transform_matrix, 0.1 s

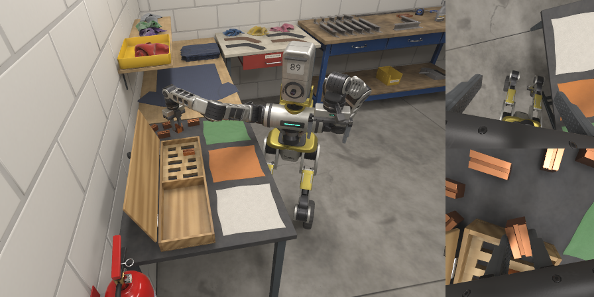R 181 -604 932, 0 0 -100, -86 50 0, 28. L 444 139 1168, 0 0 -100, 0 -100 0, 110. Base. Camera 1338 53 1793, -74 -26 -62, -29 96 -5
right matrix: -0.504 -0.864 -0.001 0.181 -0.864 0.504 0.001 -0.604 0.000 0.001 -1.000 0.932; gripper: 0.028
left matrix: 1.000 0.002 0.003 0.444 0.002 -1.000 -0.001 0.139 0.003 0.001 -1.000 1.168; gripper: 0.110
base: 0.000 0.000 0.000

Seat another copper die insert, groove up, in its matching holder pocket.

right matrix: -0.379 -0.926 -0.001 0.203 -0.926 0.379 0.001 -0.600 0.000 0.001 -1.000 0.934; gripper: 0.000
left matrix: 1.000 0.002 0.002 0.444 0.002 -1.000 -0.001 0.139 0.002 0.001 -1.000 1.168
